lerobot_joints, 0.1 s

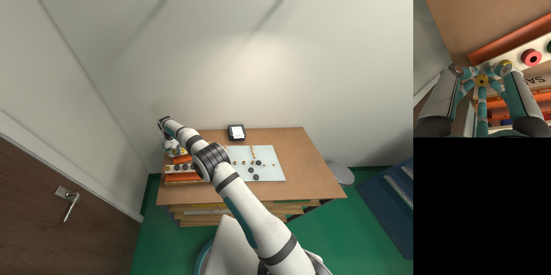R joints -58 72 43 0 65 -170, 444 626 946, 0 0 -100, -66 -75 0, 33, tips 0 -24 147, 24 -8 147, 14 20 147, -14 20 146, -23 -8 146. Torso joints 796. Base. Camera 14 221 1738, 60 25 -76, 39 -92 0
{"j1.pos": -58.5, "j2.pos": 71.8, "j3.pos": 43.3, "j4.pos": -0.2, "j5.pos": 64.5, "j6.pos": -170.0, "grip.pos": 21, "thumb_x.pos": 0.0, "thumb_y.pos": -24.5, "thumb_z.pos": 147.0, "index_x.pos": 23.6, "index_y.pos": -7.8, "index_z.pos": 146.5, "middle_x.pos": 14.4, "middle_y.pos": 19.8, "middle_z.pos": 146.7, "ring_x.pos": -13.9, "ring_y.pos": 19.6, "ring_z.pos": 146.4, "little_x.pos": -23.2, "little_y.pos": -7.8, "little_z.pos": 146.4, "t1.pos": 796.0, "forward.pos": 0.0, "left.pos": 0.0, "turn_left.pos": 0.0}

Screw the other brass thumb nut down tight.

{"j1.pos": -58.5, "j2.pos": 72.4, "j3.pos": 42.4, "j4.pos": -0.2, "j5.pos": 64.9, "j6.pos": -168.5, "grip.pos": 15, "thumb_x.pos": 0.0, "thumb_y.pos": -18.5, "thumb_z.pos": 147.0, "index_x.pos": 18.6, "index_y.pos": -5.8, "index_z.pos": 146.5, "middle_x.pos": 11.4, "middle_y.pos": 15.8, "middle_z.pos": 146.7, "ring_x.pos": -11.9, "ring_y.pos": 15.6, "ring_z.pos": 146.4, "little_x.pos": -19.2, "little_y.pos": -5.8, "little_z.pos": 146.4, "t1.pos": 796.0, "forward.pos": 0.0, "left.pos": 0.0, "turn_left.pos": 0.0}
